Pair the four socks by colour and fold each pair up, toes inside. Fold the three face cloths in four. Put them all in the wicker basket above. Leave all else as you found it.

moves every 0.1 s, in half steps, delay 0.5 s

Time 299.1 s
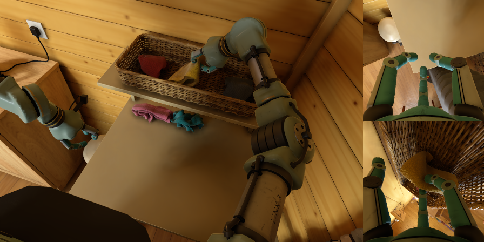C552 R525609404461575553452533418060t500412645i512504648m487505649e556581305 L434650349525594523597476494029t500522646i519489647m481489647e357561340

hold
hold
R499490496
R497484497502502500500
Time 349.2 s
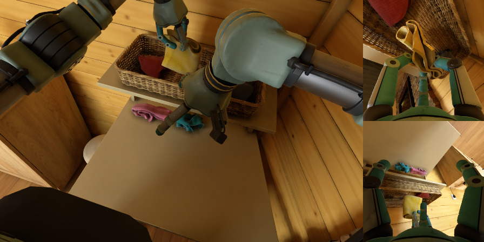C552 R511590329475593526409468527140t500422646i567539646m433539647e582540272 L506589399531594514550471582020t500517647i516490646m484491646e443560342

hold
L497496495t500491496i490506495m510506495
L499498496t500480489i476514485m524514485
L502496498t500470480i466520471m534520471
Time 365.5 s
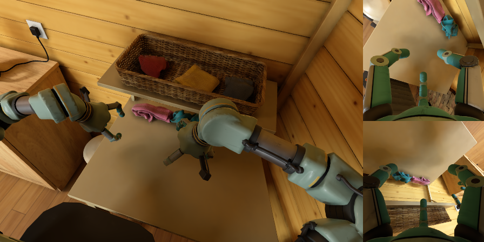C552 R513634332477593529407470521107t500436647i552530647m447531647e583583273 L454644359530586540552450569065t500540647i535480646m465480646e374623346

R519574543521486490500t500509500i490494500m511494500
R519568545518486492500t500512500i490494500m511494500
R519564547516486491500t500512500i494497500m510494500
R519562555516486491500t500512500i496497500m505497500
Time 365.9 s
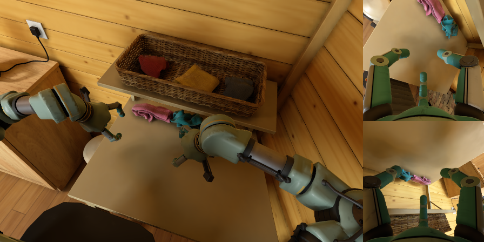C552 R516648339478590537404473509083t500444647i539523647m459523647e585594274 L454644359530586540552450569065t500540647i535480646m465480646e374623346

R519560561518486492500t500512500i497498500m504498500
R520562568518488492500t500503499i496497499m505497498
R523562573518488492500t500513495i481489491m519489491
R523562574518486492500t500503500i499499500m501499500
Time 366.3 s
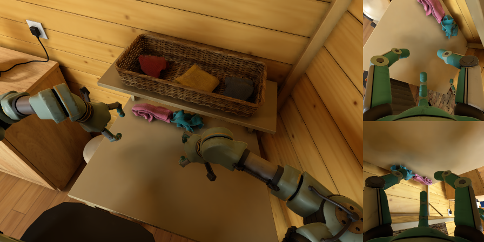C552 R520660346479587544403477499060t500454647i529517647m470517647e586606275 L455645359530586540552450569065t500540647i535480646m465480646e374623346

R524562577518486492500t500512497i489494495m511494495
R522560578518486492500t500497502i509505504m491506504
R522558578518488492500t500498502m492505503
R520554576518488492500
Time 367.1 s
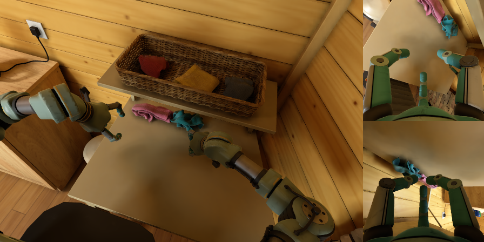C552 R527682370479579557403489479017t500479644i513507643m488507643e580623280 L454645359530586540552450569065t500540647i535480646m465480646e374623346

R513526544509494496500
R508518530507496495500
R504512519507498497500
R502506509
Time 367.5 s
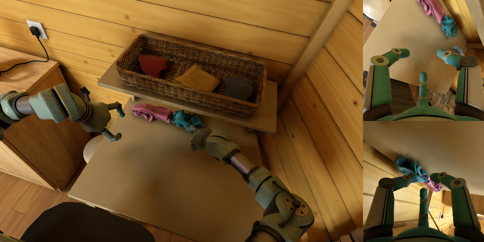C552 R531691383478575562404495472034t500475647i522512646m479513646e575630285 L454645360530586540552450569065t500540647i535480646m465480646e374623346

hold
hold
R498496498500500500500
hold
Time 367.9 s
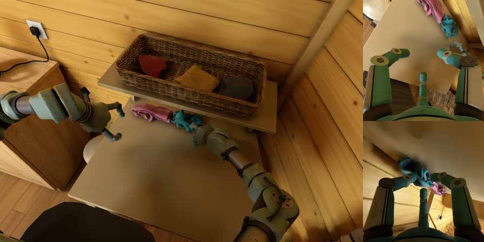C552 R533697391477572566405499468034t500475647i522512646m479513646e570634289 L454645360530586540552450569065t500540647i535480646m465480646e374623346

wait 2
Rt500497500i492496500m485508501
Rm478512504
Ri493496500m478513503
Rm478513500
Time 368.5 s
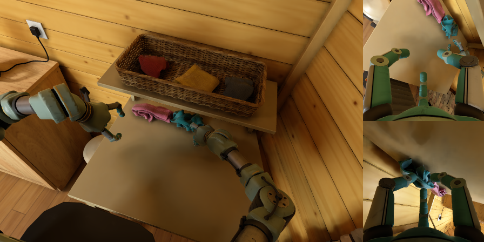C552 R534698393477571567406500467034t500475647i522512646m479513646e569635289 L454645359530586540552450569065t500540647i535480646m465480646e374623346

Rm479512497
Rm483510497
hold
hold
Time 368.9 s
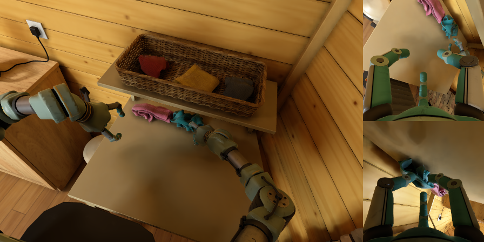C552 R534698393477571567406500467043t500472647i516509647m463521649e569635289 L454645359530586540552450569065t500540647i535480646m465480646e374623346

Rm498501499
hold
hold
R498500500
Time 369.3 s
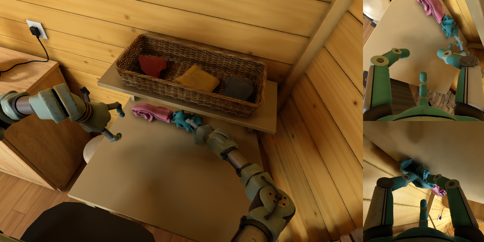C552 R534698393477571567406500467059t500472647i514508647m440535648e569635289 L454645359530586540552450569065t500540647i535480646m465480646e374623346

R496506501502502500500
R493514505502504500500
R490520506504506501500
R490522510504508501500
R489526512504508501500
R488524516504508501500
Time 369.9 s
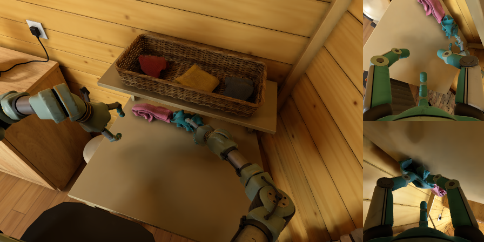C552 R534698393477571567406500467062t500472647i514508647m437536647e569635289 L454645359530586540552450569065t500540647i535480646m465480646e374623346

R486522515
R488518516502504500500
R488512518
R489508520
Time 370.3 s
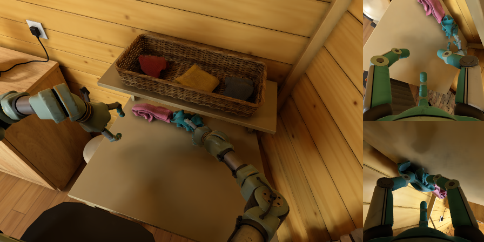C552 R532701395479570569404500470062t500472647i514508647m437537647e567638290 L454645360530586540552450569065t500540647i535480646m465480646e374623346

R489506522
R491504523
R491504523
R494500519
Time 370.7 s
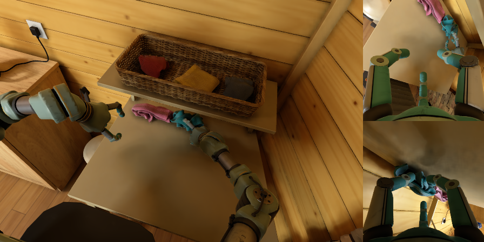C552 R531705398481569570404500473062t500472647i514508647m437537647e562641292 L454645360530586540552450569065t500540647i535480646m465480646e374623346

R495498515
R498496508
L501496496
hold
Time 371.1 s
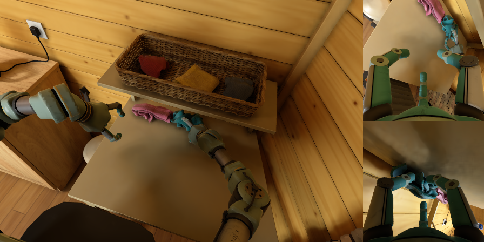C552 R529707402481569570404500473062t500472647i514508647m437537647e558642296 L454645360530586540552450569065t500540647i535480646m465480646e374623346

hold
hold
hold
hold
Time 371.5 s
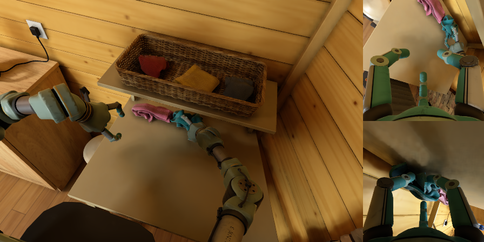C552 R529708405481568570404500473062t500472647i514508647m437537647e554642299 L454645360530586540552450569065t500540647i535480646m465480646e374623346

R499496494
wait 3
R497492497
R496490499
hold
R497492497
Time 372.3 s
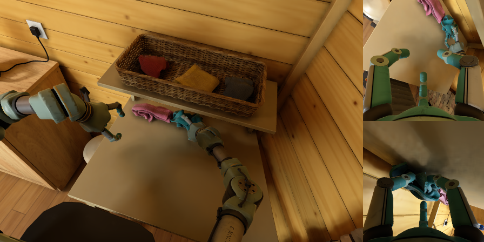C552 R529708405481568570404500473062t500472647i514508647m437537647e554642299 L454644359530586540552450569065t500540647i535480646m465480646e374622346

hold
hold
hold
Rt500510500i492495499
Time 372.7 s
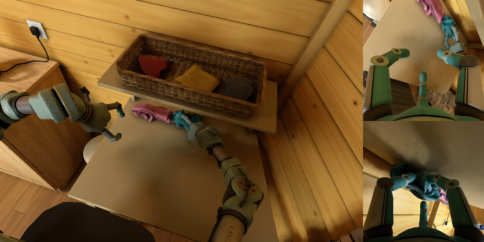C552 R528707405481568570404500473062t500472647i514508647m437537647e554642299 L454644359530586540552450569065t500540647i535480646m465480646e374622346

Rt500517500i490495497
Rt500518499
Rt500515497
hold
hold
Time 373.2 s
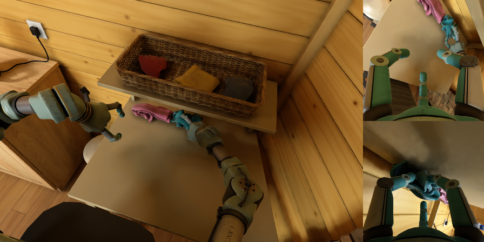C552 R528707406481568570404500473061t500472647i513508647m437537647e554641299 L454644359530586540552450569065t500540647i535480646m465480646e374622346

Rt500506498
hold
hold
hold
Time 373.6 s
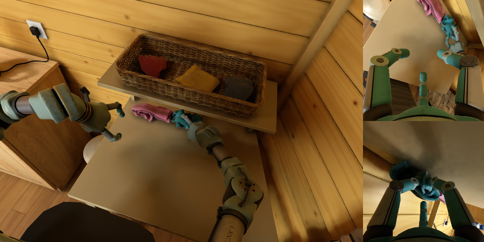C552 R528707406481568570404500473045t500490647i505506645m437537647e554641299 L454644359530586540552450569065t500540647i535480646m465480646e374622346

R500494490
R503494484
R508490473
R510488461e535492479
R512484452
R510482445
R506482442
R502480441
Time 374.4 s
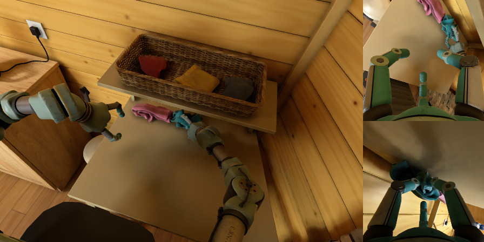C552 R529706405481568570404500473045t500491647i505507645m437537647e555641298 L454644359530586540552450569065t500540647i535480646m465480646e374622346

R496478442
R493474439498500500500
R488474434497498497500
R486468432495498497500
